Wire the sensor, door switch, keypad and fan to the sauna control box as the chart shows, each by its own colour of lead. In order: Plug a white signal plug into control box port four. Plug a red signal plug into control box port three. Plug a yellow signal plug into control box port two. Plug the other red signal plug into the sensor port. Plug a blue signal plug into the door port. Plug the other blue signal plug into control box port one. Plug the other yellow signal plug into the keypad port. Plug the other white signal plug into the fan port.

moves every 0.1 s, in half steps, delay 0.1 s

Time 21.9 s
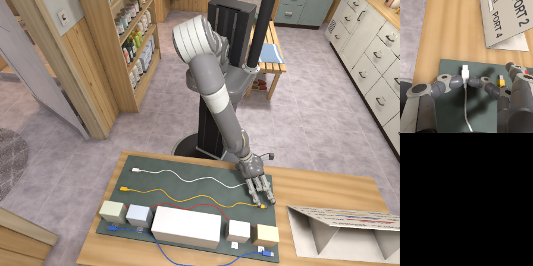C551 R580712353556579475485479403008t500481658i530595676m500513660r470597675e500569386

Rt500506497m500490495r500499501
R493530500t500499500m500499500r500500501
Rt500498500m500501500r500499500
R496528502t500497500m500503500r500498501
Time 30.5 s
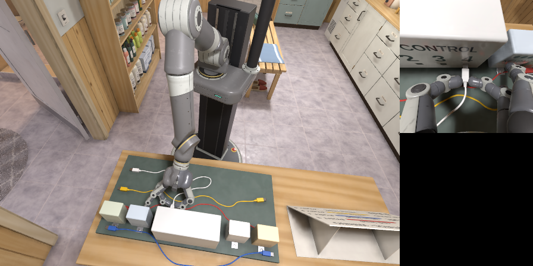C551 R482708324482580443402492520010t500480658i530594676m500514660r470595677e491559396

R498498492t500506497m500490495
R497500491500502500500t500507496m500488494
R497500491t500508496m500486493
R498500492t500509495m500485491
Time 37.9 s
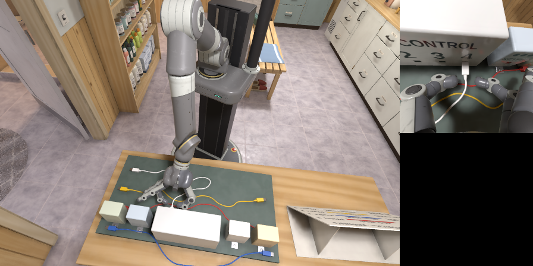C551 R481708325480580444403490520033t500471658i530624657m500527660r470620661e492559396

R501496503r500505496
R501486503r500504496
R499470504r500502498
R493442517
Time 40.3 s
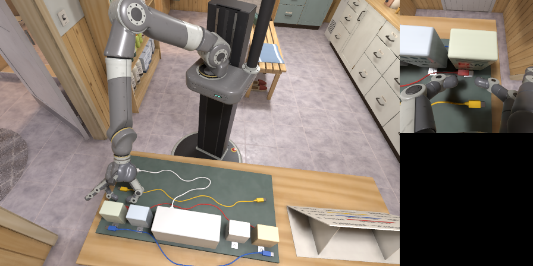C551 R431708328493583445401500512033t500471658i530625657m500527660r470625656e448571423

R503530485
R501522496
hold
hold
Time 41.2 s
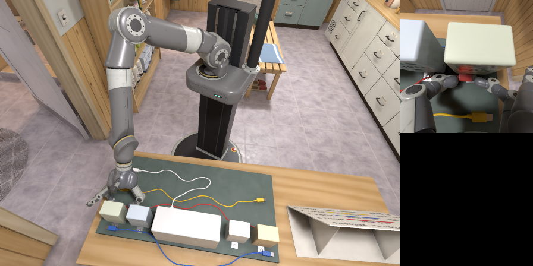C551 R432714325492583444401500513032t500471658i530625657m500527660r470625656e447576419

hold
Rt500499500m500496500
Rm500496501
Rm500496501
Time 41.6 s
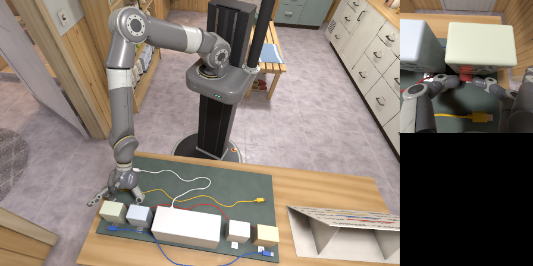C551 R432714325493583444401500513024t500474658i530625657m500521659r470625656e448576419

R500500500m500496501
Rt500502500m500499500
Rt500504499i500498502m500497498r500496503
Rt500506497i500494505m500493496r500493506
Rt500507497i500492507m500491496r500493506
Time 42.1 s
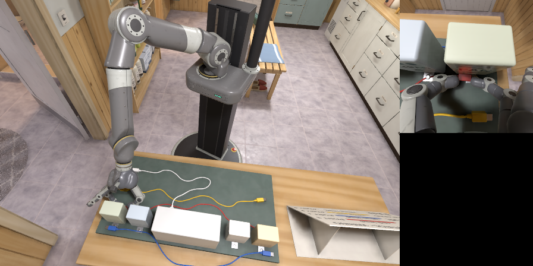C551 R432714325493583444401500513022t500473658i530624658m500519660r470623658e447576419

Rt500507497i500492506m500490495r500492506
Ri500492506r500492506
Ri500492506r500492506
Ri500492505m500490496r500492505
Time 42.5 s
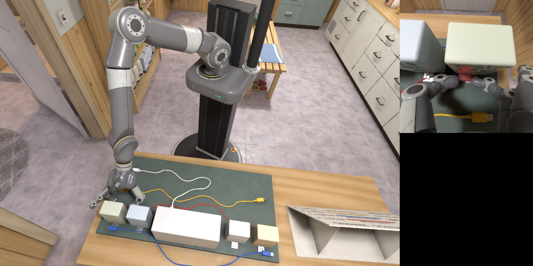C551 R432714325493583444401500513022t500474658i530614666m500519660r470613666e447576419

R500498500i500492505r500492505
R500486500r500492505
R502468501i500493504m500490495r500492505
R507438515t500507497r500493504
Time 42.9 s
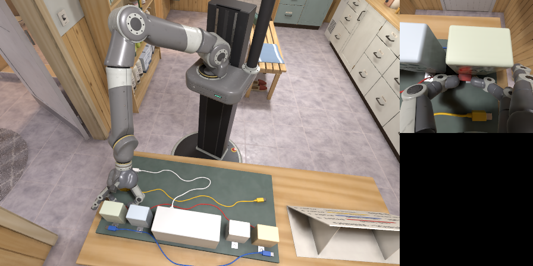C551 R432712325493583444401500513022t500474658i530605671m500519660r470604672e448575419

R514414529
R519404540500504500500i500497501
R528410548502510501500
R534438560503524502500i500497501r500498500
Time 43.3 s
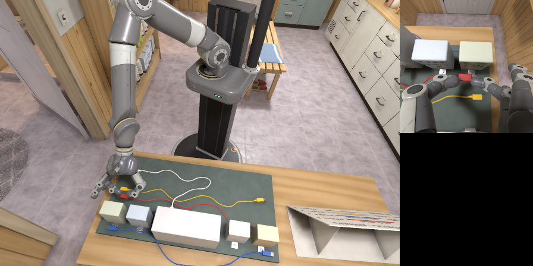C551 R435694332491583444401500516022t500474658i530599675m500519660r470598675e454561427

R538468565502534504500i500496501
R538484565504538505500r500498501e609442472
R535496565504540505500e599458468
R535506565504542508500e583474467
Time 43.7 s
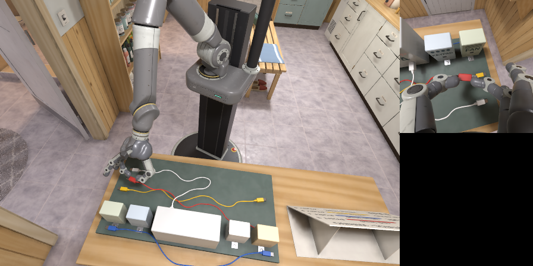C551 R443687346476583450408497540022t500474658i530595676m500519660r470596676e474544426

R533516561504540508500e571486464
R525550551505534506500
R516586533504522505500
R506602516
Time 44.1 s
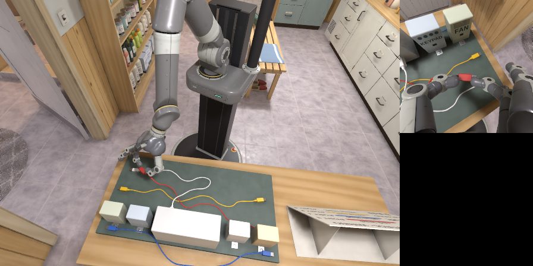C551 R450694358460583460422492562022t500474658i530595676m500519660r470596676e487542418

R501594506
R501568503500502500500
R502542501
R501520498
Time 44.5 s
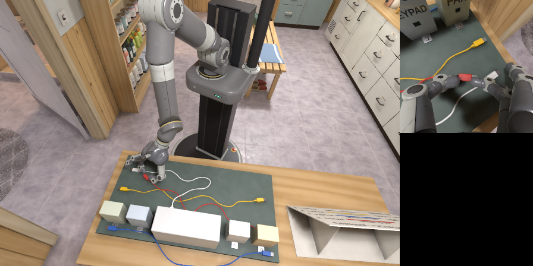C551 R450712359459583462424491564022t500474658i530595676m500519660r470597676e477557406

hold
hold
hold
R500500500500500500500
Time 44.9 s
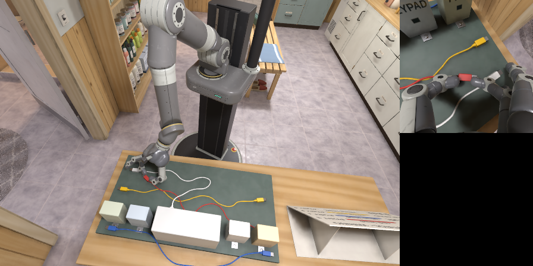C551 R450713358457583463424489564022t500474658i530595676m500519660r470598675e478559403

hold
hold
hold
hold
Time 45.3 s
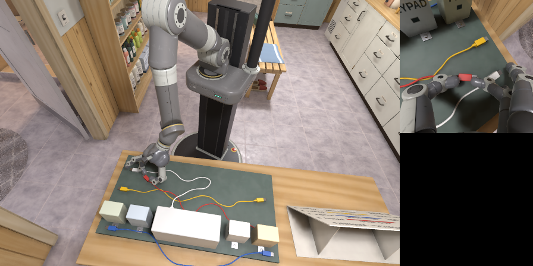C551 R450713358457582464424488564022t500474658i530595676m500519660r470597676e479559403

hold
R500500500500500500500
hold
hold
hold
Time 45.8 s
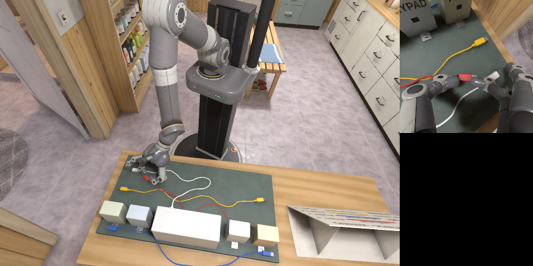C551 R450713358457582464424488564022t500474658i530595676m500519660r470597676e480559402

Rm500491496r500499500
R500504500497500498500t500503499m500496498
R499508502496500495500t500499500m500501500r500501500
R498508503496500495500t500498500m500502500r500499501
Rt500496500m500503500
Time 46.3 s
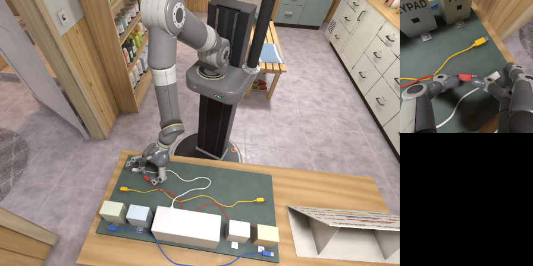C551 R450713358457583463424489564022t500474658i530595676m500519660r470598675e478559403

Rt500495500m500504500
Rt500498500i500502499m500504500r500501500
hold
hold
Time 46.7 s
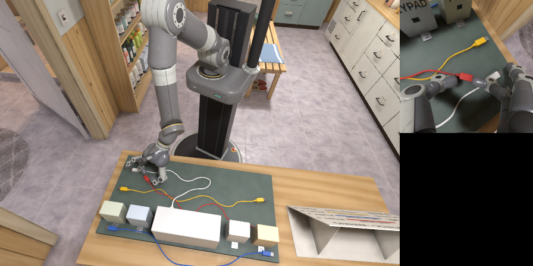C551 R450713358457583463424489563030t500470658i530595676m500523660r470598675e479559403

Rr500501499
Rr500501499
Rr500500499
hold
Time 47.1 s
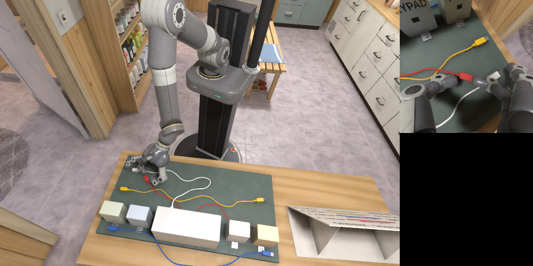C551 R450713358457583463424489564031t500470658i530596675m500524660r470599674e479559403

R498508503
Rr500498501
R499502504
R499492504
R501476503493512495500r500497502
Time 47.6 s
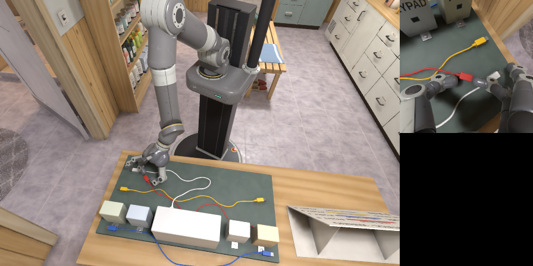C551 R450713359457583463424489563031t500470658i530596675m500524660r470599674e478559403

R503462499492528497500
R506468499492542497500t500501500i500511494m500501500r500511494
R508482498488552497500i500515492r500519489
R508494498486554500500t500502500i500521488r500519488
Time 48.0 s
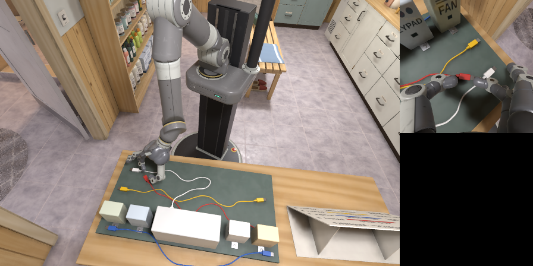C551 R450707359453582467437494577031t500470658i530598674m500525660r470599675e484554404

R507498497489552502500i500514491r500516489
R508500496491552503500i500512491r500510492
R508500496492550504500i500507494r500507494
R507500497494548505500
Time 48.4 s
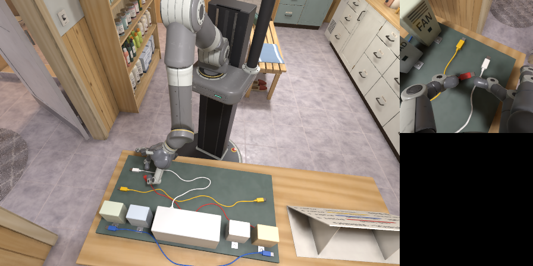C551 R452706359442579481472503596030t500472658i530619662m500525660r470621660e493556398

R507500497495548507500i500502498
R507502497495548507500r500501499e518526474
R505502496495550507500i500501499
R505502496495552507500
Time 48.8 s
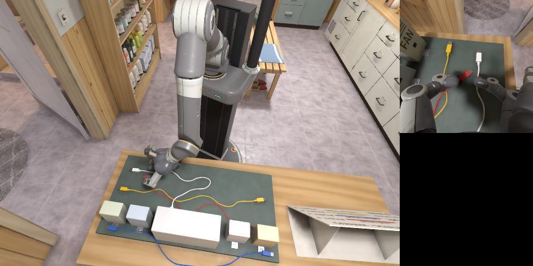C551 R453706359436577497503507600030t500472658i530624658m500525660r470624657e499560393

R505502496497552505500
R505502496498554503500
R503504495498556503500
R502504497498552499500
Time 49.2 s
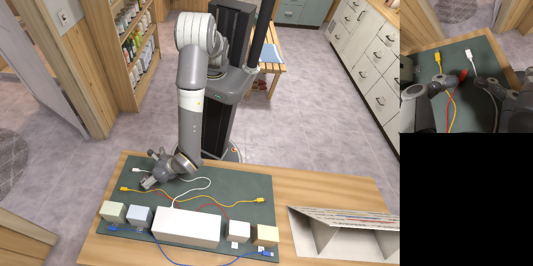C551 R454706359438575523546511588030t500472658i530625657m500525660r470624657e501567387

R501502498499542494500
R498500499499528494500
hold
hold
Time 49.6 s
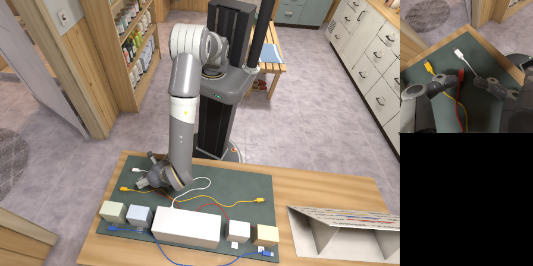C551 R455707358449576540572511569030t500472658i530625657m500525660r470624657e497572385

hold
R497504498502504497500t500502500m500498500
R492508494504512491500t500501499i500499501m500497499e464520500
R485514490508522481500t500503498i500496504m500494497r500496504e429538505
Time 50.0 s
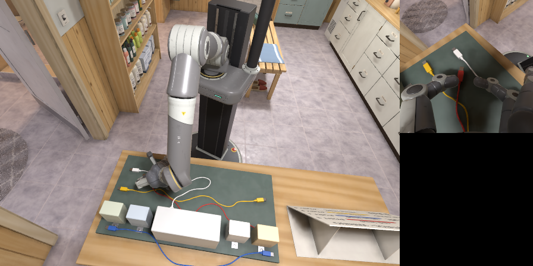C551 R455707358450576541573510568030t500472658i530625657m500525660r470624657e496573385

R479518488510528475500t500501499i500500501m500498499r500500501e407556509
R480526491507526478500t500502499i500498502m500496499r500497502e418562507
R486532493506520485500t500499501i500502498m500500501r500501499e433564505
R495532497503510492500t500502500i500500499m500497500r500500499e453550504
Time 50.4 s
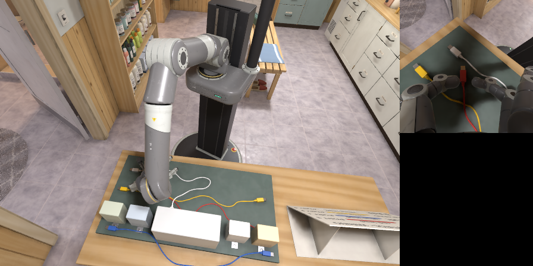C551 R451711356472580554584494553023t500474657i530623659m500521659r470622659e480584386

R497526501t500501501i500502498m500502501r500505496e473530504
R500514500i500504496r500505495
R502508501499500502500i500505496m500503501
R504506501i500505496r500505495
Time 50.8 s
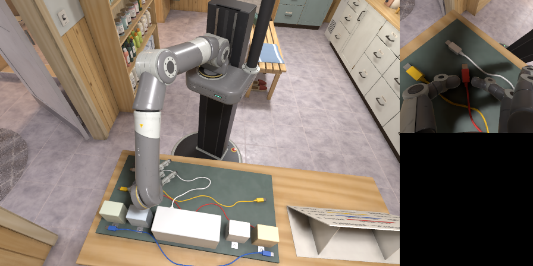C551 R450716356478580556586489549022t500475658i530621660m500521659r470622659e472591387

Ri500503497r500505495
Rt500504500m500496500r500504496
Rt500505500m500495500r500503497
Ri500502498m500495500r500502498
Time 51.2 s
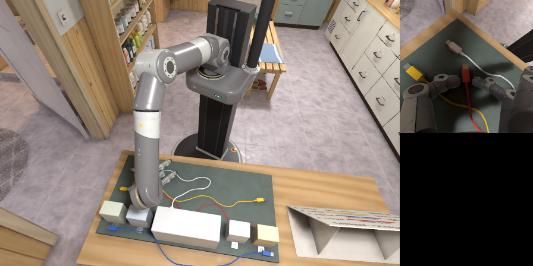C551 R450716356478580556586489549022t500476658i530623659m500522660r470623659e472591387

Rt500504500m500495500
Rt500503500m500495500
Rt500499500m500499500
Rt500502498i500501499m500495497r500501499
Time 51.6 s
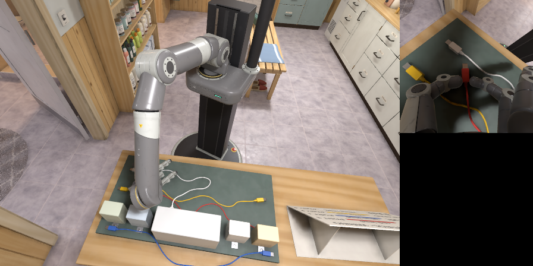C551 R450716356478580556586488550013t500480658i530622660m500517660r470622659e472592387

Rt500506497i500498502m500490495r500497502
Rt500508496i500494505m500487493r500493505
Ri500492506r500491507
Ri500492506r500491507
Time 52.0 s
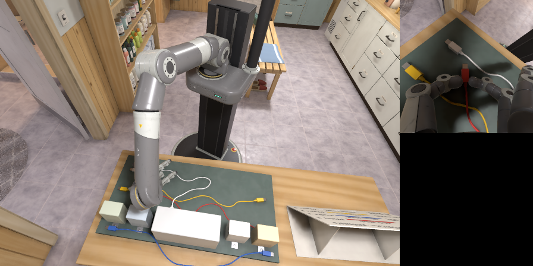C551 R451716356479580556586488550010t500480657i530619662m500514659r470620661e472592387

Ri500494504m500488494r500491507
Rt500508496i500498501r500491507
R497504501t500509496m500486493r500491507
R497492501t500511494i500503498m500483490e499490504
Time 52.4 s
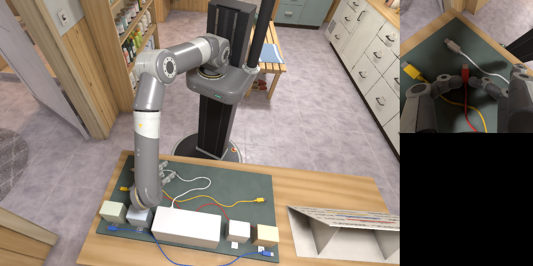C551 R451716356480580557586487550010t500481657i530606672m500514659r470618663e472592387

R497474501t500512494m500482490r500490507e488482514
R502444501497494508500i500504497e483462525
R512420501499486504500t500511495i500503498m500484492e495442528
R526416498501468503500t500509496m500486493r500495503e515428525
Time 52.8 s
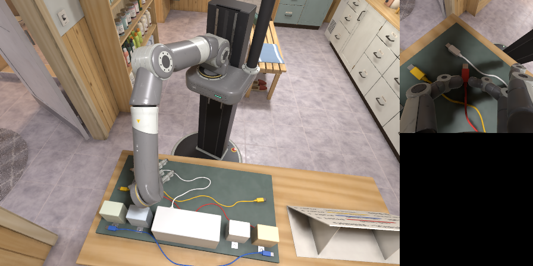C551 R451710356477580556585489551009t500481658i530605672m500514659r470608670e469588391

R538426494501450503500t500510495m500484492r500495503
R546442493502438501500t500511494m500482490r500495503
R552456492502432501500t500512493m500482489
R551470489502430501500t500511494m500483491r500498501e522454520
